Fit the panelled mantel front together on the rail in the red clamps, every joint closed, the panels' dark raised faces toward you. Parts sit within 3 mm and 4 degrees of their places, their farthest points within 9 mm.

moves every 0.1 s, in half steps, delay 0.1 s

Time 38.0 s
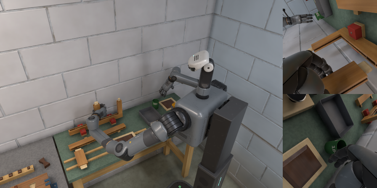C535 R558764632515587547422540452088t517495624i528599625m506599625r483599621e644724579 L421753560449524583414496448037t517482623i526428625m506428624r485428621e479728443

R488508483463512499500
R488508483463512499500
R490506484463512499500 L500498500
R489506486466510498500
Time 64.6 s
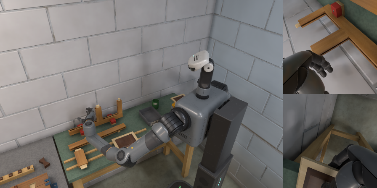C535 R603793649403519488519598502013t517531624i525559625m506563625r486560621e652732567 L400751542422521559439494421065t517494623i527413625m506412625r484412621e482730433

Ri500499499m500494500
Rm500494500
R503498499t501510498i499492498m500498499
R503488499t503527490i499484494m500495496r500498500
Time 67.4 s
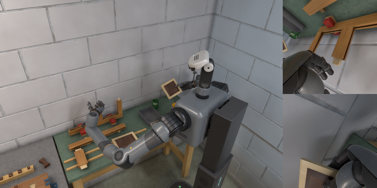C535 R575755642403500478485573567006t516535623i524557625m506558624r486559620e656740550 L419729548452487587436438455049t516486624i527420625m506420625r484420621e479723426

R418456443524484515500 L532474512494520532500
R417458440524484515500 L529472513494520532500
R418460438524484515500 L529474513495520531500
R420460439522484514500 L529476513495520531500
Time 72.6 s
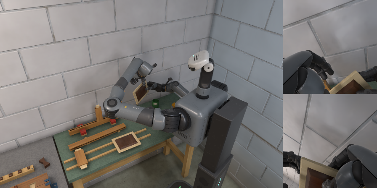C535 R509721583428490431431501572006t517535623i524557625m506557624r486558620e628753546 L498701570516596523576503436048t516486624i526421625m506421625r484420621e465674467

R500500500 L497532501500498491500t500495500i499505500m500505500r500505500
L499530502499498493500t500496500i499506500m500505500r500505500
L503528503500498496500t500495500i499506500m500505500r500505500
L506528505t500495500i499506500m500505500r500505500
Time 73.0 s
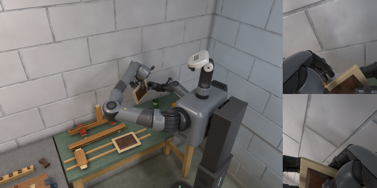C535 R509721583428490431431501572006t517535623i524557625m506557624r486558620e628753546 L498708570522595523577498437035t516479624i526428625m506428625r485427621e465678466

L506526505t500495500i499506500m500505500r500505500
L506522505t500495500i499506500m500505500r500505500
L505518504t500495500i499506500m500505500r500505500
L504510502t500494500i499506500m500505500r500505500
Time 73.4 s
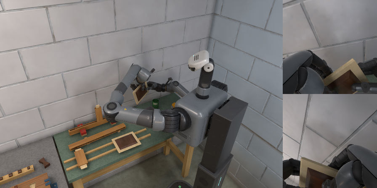C535 R509721583428490431431501572006t517535623i524557625m506557624r486558620e628753546 L499713572522595523578497437022t516473624i525436625m506434625r486433621e465680467

Lt500494500i499506500m500505500r500505500
Lt500494500i499507500m500505500r500505500
Lt500499499i500502499m500505500r500505500
Lm500505500r500505500
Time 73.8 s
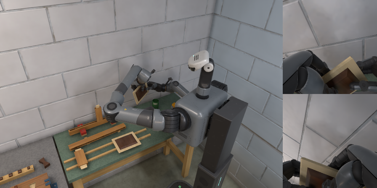C535 R509721583428490431431501572006t517535623i524557625m506557624r486558620e628753546 L499715572522595523578497437010t516468624i524442626m506440625r486440621e465681467

Lt501490497i499508497m500502499r501507500
L500500500t503473491i499516495m500505497r501507500
Lt506460481i498523490m500508495r500506498
Lt507456477i498525488m500510495r501509496
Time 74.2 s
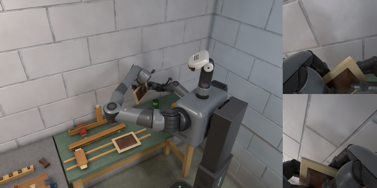C535 R509721583428490431430501572006t517535623i524557625m506557624r486558620e628753546 L499715572522595523578497437007t516468624i524444625m506443624r487444622e465681467

hold
Lt507458477i498526487
hold
Rt505531486i498479491m500491496r500498499
R502500501t501511497i499493498m500497499r500499500
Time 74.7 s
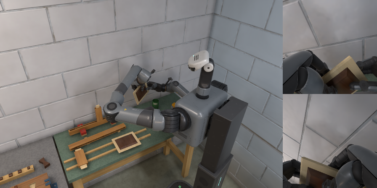C535 R509721583428490431430501572006t517535623i524557625m506557624r486558620e628753546 L499715572522595523578497437006t516466624i524444625m506443624r487444622e465681467

Rt500499500i500501500m500501500r500501500
R499502502t500499500m500501500r500502500
R501502503t500499499i500501499m500502499r500502500
R513502510t500499499i500501499m500502499r500503500
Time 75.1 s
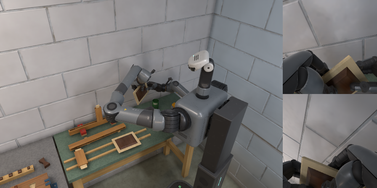C535 R509722584428490431430501572010t517532624i525559626m506559625r486559620e628753546 L499715572522595523578497437006t516466624i524443625m506443624r487444622e465681467

R523502522t500496499i501506499m500505500r499506500
R530504529501500498500t500491500i501512499m500510500r499512501
R533506533502498496500t500487501i502517499m500515501r499513501
R527510528502496492500t500484501i502516500m500517501r499514501
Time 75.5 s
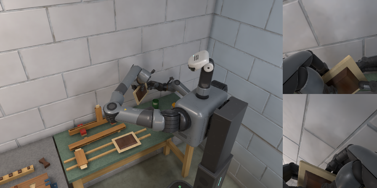C535 R513722588428490431431501572021t517528623i525566625m506565624r486566620e630752547 L499715572522595523578497437006t516466624i524443625m506443624r487444622e465681467

R513514519504494486500t500483500i501514500m500517500r499515501
R491520505506490477500t500489500m500510500r499513500
R472526489509486471500r499507500 Lt507459478r501510495
R463528481510486469500r500501500
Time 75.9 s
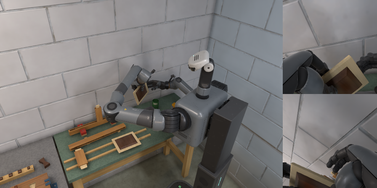C535 R516726592431500427427507569059t517509624i527584624m506585625r484585621e632749553 L499715572522595523578497437006t516466624i524443625m506443624r487444622e465681467

R463530476512486468500r500499500
R463532474513488466500
R464536473512490468500
R463540470514490469500
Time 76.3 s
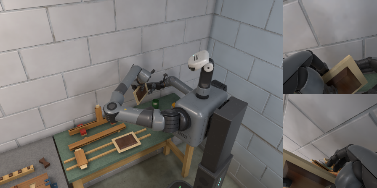C535 R508733587442521421424519561062t517508624i527586624m506586625r484586621e629745564 L499715572522595523578497437006t517466624i524443625m506444624r487445621e465681467

R464542468514490469500
R467544467514490469500
R469544466515492472500 Lt506459478m500508496r501507497
R476536471512496479500
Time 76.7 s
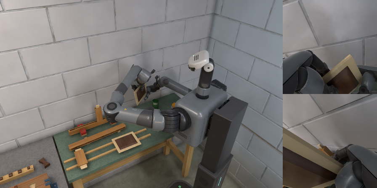C535 R501743580455540420424531558062t517508624i527586624m506586625r484586621e622741571 L499715572522595523578497437006t518466624i524443626m506445623r487448620e465681467

R485526480508496488500
R492512488505496494500
Lt504458478i498528486m500506498r500503499
hold
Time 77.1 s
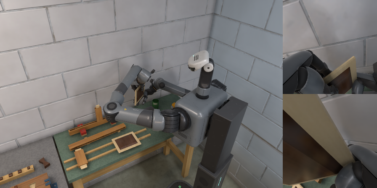C535 R498749576463550422426536558062t517508624i527586624m506586625r484586621e618740572 L499715572521595523578497438006t518466624i524442626m506445623r487449620e465681467

hold
R497498497 L499500497503500493500
Rt500500499 L492500494507498485500
R497498497 L483502490511494476500e493528462
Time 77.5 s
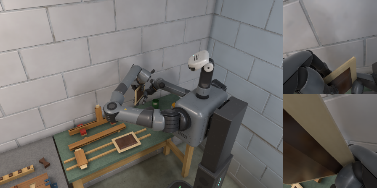C535 R498749576463550422427536558062t517508624i527586624m506586625r484586621e618740572 L499715572522595524579497438006t518466624i524442626m506445623r487449620e465681466

L475500486512490468500
L473500483514488465500
L472500485514486465500
Rt500500501 L474502486514486465500
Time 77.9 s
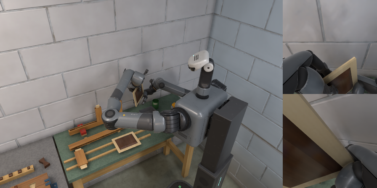C535 R497749575463550422426535558062t517508623i527586624m506586625r484586621e617739573 L494715569539586533581485443006t517466624i524443626m506445623r487448620e463686457

L475502486514486465500
L475500486514486465500
L477500487514486465500
L478502486514486465500t505459478r501507496
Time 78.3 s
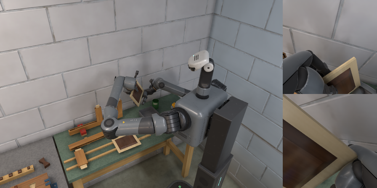C535 R497749575463550422426536557062t517507624i527586624m506586625r484586621e617739573 L490715567555570546581469450006t516466624i524443626m506444624r487446621e464692447

L478502486513484466500
L480502486513484466500
L481500489513484466500
L481500489513484466500
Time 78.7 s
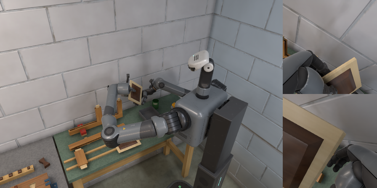C535 R497749575463550422426536557062t517507624i527586624m506586625r484586621e617739573 L485714565564549559576454455006t516466624i524443626m506444624r487445621e465697438

L483500490513484466500
L483500490513484466500
L484500491513484466500
L484498492515484467500
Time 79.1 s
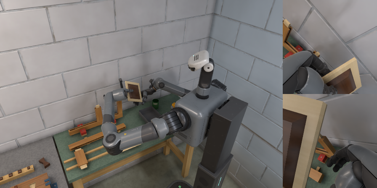C535 R497749575463550422426536557062t517507624i527586624m506586625r484586621e617739573 L482714563566526570568440458006t516466624i524443626m506444624r487445621e468702431

L485498493515484467500
L485498493513484466500
L487498494513484466500
L486498496513484466500
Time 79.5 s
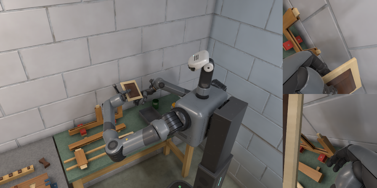C535 R497749575463550422426536557062t517507624i527586624m506586625r484586621e617739573 L478713562561502579557428459006t516466624i524443626m506444624r487445621e472708426

L486498496513484466500
L486498496513484466500
L486498496513484466500
L486496498513484466500
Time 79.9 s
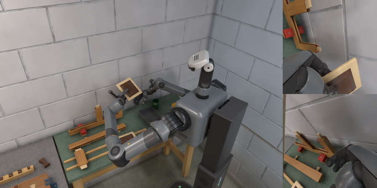C535 R497749575463550422426536557062t517507624i527586624m506586625r484586621e617739573 L475711561549481585542420458006t516466624i524443626m506444624r487445621e475715423

L487496499513484466500
L487498499513484466500
L487498499513484466500
L486496498513484466500
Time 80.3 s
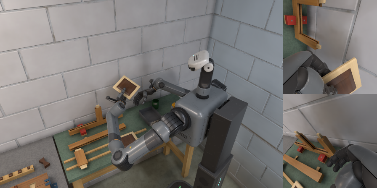C535 R497749575463550422426536557062t517507624i527586624m506586625r484586621e617739573 L471710561531462587527415454006t516466624i524443626m506443624r487445621e479720422

L486496498513484466500
L487498499513484466500
L487496500513486466500
L487496500513486466500
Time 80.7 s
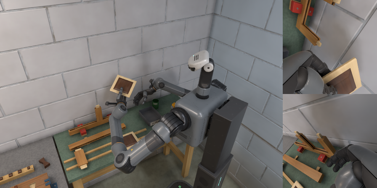C535 R497749575463550422426536557062t517507624i527586624m506586625r484586621e617739573 L467709561509449585511415448006t516466624i524443626m506443624r487445621e482724422

L485498500515484467500
L487498500515484467500
L486496502513486466500
L484494501513486466500
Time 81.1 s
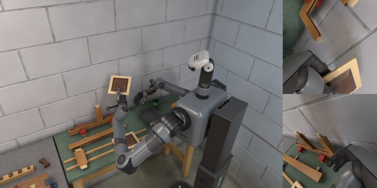C535 R497749575463550422426536557062t517507624i527586624m506586625r484586621e617739573 L463708561486441579496420440006t516466624i524443626m506443624r487445621e484727422

L482498501515486467500
L484498501515486467500
L484498501513486466500
L485496504513486466500
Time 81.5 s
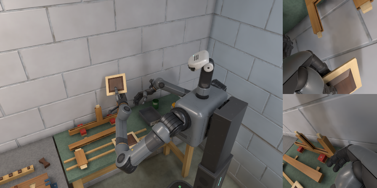C535 R497749575463550422426536557062t517507624i527586624m506586625r484586621e617739573 L458707561462439570484430431006t516466624i524443626m506443624r487445621e483727424

L485498504513486466500
L485498504515486467500
L485498504513486466500
L485496504513486466500
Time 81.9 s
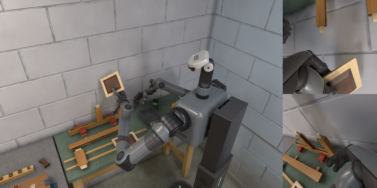C535 R497749575463550422426536558062t517507624i527586624m506586625r484586621e617739573 L454707561441445559475443422006t516466624i524443626m506443624r487445621e483728428

L485496504513486466500
L485498504513486466500
L487496505511486466500
L489496506512486464500
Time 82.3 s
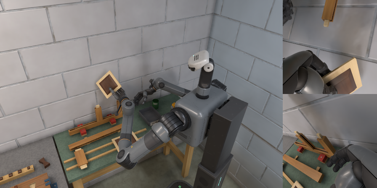C535 R497749575463550422426536558062t517507624i527586624m506586625r484586621e617739573 L450707562423457547471457414006t516466624i524443626m506443624r487445621e483731433

L488496508511484466500
L488496508511484466500t506460479m500508496
L489496506511486466500
L489496506511486466500
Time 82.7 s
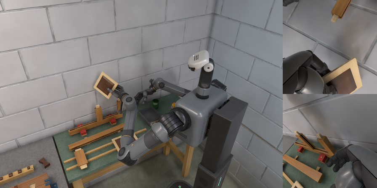C535 R497749575463550422426536558062t517507624i527586624m506586625r484586621e617739573 L446707563409476535472473408006t516466624i524443626m506443624r487445621e484733440

L489494506511486466500
L490494507511486466500
L492496507510486465500
L492494507510486465500
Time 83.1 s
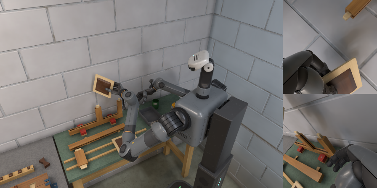C535 R497749575463550422426536558062t517507624i527586624m506586625r484586621e617739573 L443707564403499524476487404006t516466624i524443626m506443624r487445621e485735448

L491494505510486465500
L493496506510486465500
L492496507510484465500
L494496508510484465500
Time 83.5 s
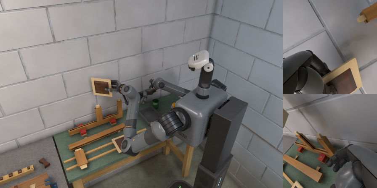C535 R497749575463550422426536558062t517507624i527586624m506586625r484586621e617739573 L441707565404524515485500401006t516466624i524443626m506443624r487445621e487736457

L496496509508486464500
L495496506507486466500
L495496506509486467500
L496498509508486464500
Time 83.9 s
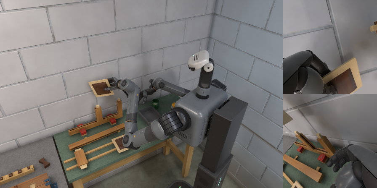C535 R497749575463550422426536558062t517507624i527586624m506586625r484586621e617739573 L440707566412548507497508400006t516466624i524443626m506443624r487445621e488735467

L496498509508486464500
L498498510507486466500
L498500508507486466500
L498500508507486466500
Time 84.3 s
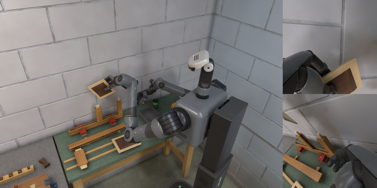C535 R497749575463550422426536558062t517507624i527586624m506586625r484586621e617739573 L439708568428569502510513401006t516466624i524443626m506443624r487445621e490732476

L498500508506486468500
L498498504503492479500
hold
L500498500
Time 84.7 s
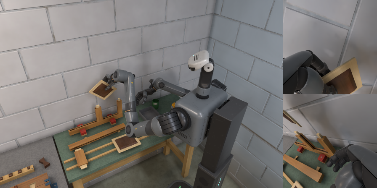C535 R497749575463550422426536558062t517507624i527586624m506586625r484586621e617739573 L440709570445583499522513403006t516466624i524443626m506443624r487445621e491728483

hold
L500498500501498498500
L501500503502492486500
L501502507504488471500e499482522
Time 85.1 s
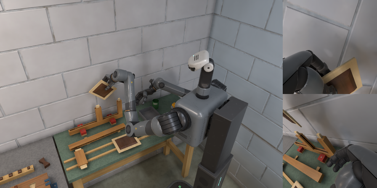C535 R497749575463550422426536557062t517507624i527586624m506586625r484586621e617739573 L439708570446584499523513403006t516466624i524443626m506443624r487445621e491728484

L500500509507486466500e486474516
L498500508505484465500e483472512
L498500508505484465500
L501502507505484465500e494476517
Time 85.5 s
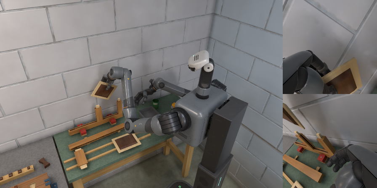C535 R497749575463550422426536557062t517507624i527586624m506586625r484586621e617740573 L440709571467594498535510407006t516466624i524443626m506443624r487445621e489723487

L501504507504486467500e489478506
L499508506503486469500
L500516504503488475500
L501520503503492484500
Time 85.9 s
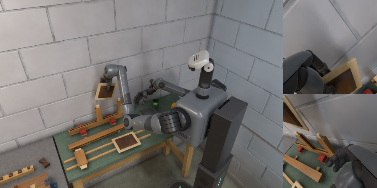C535 R497749575463550422426536558062t517507624i527586624m506586625r484586621e617739573 L441711573492600499547502412006t516466624i524443626m506443624r487445621e488718490

L502512501
L501504498t507460479i498528485r501509495
hold
L500500500500500500500
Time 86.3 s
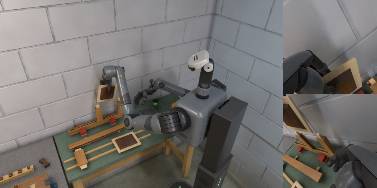C535 R497749575463550422426536557062t517507624i527586624m506586625r484586621e617739573 L441714574500600500550500413006t516466624i524443626m506444624r487446621e489719491

L500498500m500507497r500507496
hold
hold
hold
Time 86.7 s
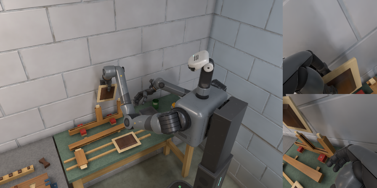C535 R497749575463550422426536557062t517507624i527586624m506586625r484586621e617739573 L441714574500600500550500413006t517466624i524443626m506444624r487446620e489719491

hold
L500498500
Lr500506497
hold
L501498498
L501498498501500498500
L498500499503502493500
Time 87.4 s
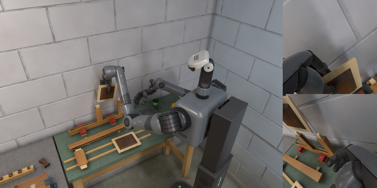C535 R497749575463550422426536557062t517507624i527586624m506586625r484586621e617739573 L441714574500600500550500413006t517466624i524443626m506444624r487445620e489719491

L496504500506504487500
L494506499508508482500
L494508499512508479500
L494508499512508479500
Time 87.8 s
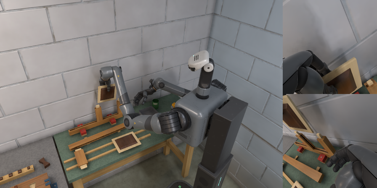C535 R497749575463550422426536557062t517507624i527586624m506586625r484586621e617739573 L440714574509600504547499412006t517466624i524443626m506444624r487445620e488718491

L495512497508506484500
L496518498504504491500
L498522499
L500522500501500498500e498512486
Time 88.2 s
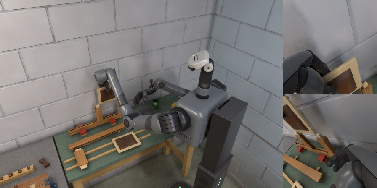C535 R497749575463550422426536557062t517507624i527586624m506586625r484586621e617739573 L439717574521597509543499410006t517466624i524443626m506444624r487445620e488719490

L502516501e493508486
L501506498
hold
hold
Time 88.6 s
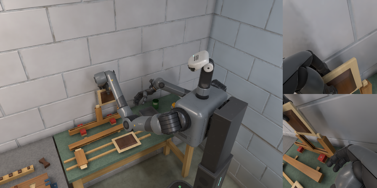C535 R497749575463550422426536557062t517507624i527586624m506586625r484586621e617740573 L439721574522597509543499410006t517466624i524443626m506444624r487445620e488720488

hold
hold
L502504501
L501510503
L501514503
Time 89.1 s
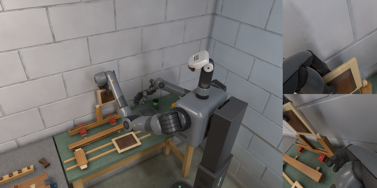C535 R497749575463550422426536557062t517507624i527586624m506586625r484586621e617740573 L440721574522597509543499410006t517466624i524443626m506444624r487445620e488721488

L500516500
L501518498
L501522498
L501532498
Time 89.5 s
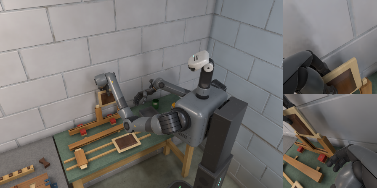C535 R497749575463550422426536557062t517507624i527586624m506586625r484586621e617740573 L440725574522597509543499410006t517466624i524443626m506444624r487445620e488722487

L501542498
L500546500e505518480
L500550500e497516472
L499550497
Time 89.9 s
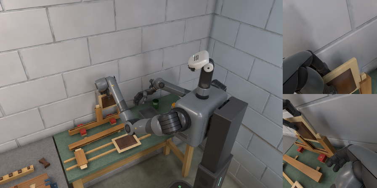C535 R497749575463550422426536557062t517507624i527586624m506586625r484586621e617740573 L440733574522597509543499410006t517466624i524443626m506444624r487445620e490726485

L500550496
L501548498502500501500
L503550499
L503544499
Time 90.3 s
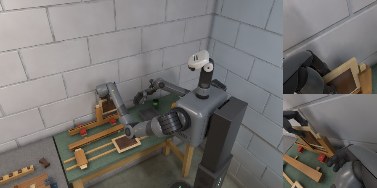C535 R497749575463550422426536557062t517507624i527586624m506586625r484586621e617739573 L440745574521597510543500409006t517466624i524443626m506444624r487445620e491729481

L501536498
L500528500
L501522498
L503518499
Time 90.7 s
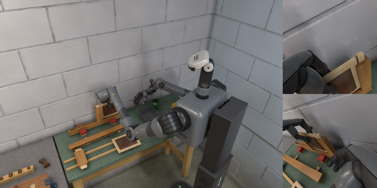C535 R497749575463550422426536557062t517507624i527586624m506586625r484586621e617739573 L440753574521597510543500409006t517466624i524443626m506444624r487445620e492732480

L502516501
L500510500i497529485r500505497
hold
hold
